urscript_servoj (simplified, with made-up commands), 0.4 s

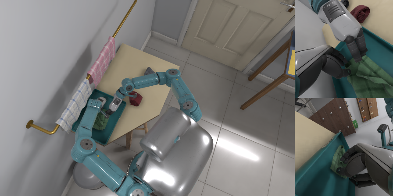R joints 63 43 -67 101 94 -46 -68, 500 -73 852, 34 26 -90, -21 96 19, 25, tips 15 27 124, 21 66 126, 4 67 125. L joints 109 2 -123 73 -75 37 170, 553 -40 860, 9 25 -96, -29 93 21, 22, tips 15 -28 124, 21 -65 125, 4 -65 125. Torso joints 259. Base. Camera 122 270 2213, 16 -38 -91, -82 -57 10
right: servoj([1.0995, 0.7485, -1.1778, 1.7590, 1.6416, -0.7948, -1.1823])
right: rq_move(189)
right: set_thumb([0.015, 0.027, 0.124])
right: set_index([0.021, 0.066, 0.126])
right: set_middle([0.004, 0.067, 0.125])
left: servoj([1.9019, 0.0312, -2.1385, 1.2687, -1.3158, 0.6501, 2.9737])
left: rq_move(195)
left: set_thumb([0.015, -0.028, 0.124])
left: set_index([0.021, -0.065, 0.125])
left: set_middle([0.004, -0.065, 0.125])
set_torso([0.259])
set_base([0.000, 0.000, 0.0000])

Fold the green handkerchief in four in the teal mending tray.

right: servoj([1.1598, 0.7672, -1.1849, 1.8308, 1.5807, -0.8322, -1.0523])
right: rq_move(190)
right: set_index([0.021, 0.066, 0.125])
left: servoj([2.1117, 0.0231, -2.3769, 1.4671, -1.1630, 0.3120, 3.0010])
left: set_index([0.021, -0.066, 0.125])
left: set_middle([0.004, -0.066, 0.125])
set_torso([0.256])
set_base([0.000, 0.000, -0.0002])
